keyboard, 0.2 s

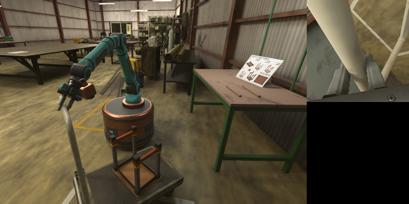R -443 355 698, -23 69 -69, 65 64 42, 25. Base. Camera 1214, 0 40 91, 100 -1 0

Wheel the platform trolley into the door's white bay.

> x25 B -56 -19 2.4
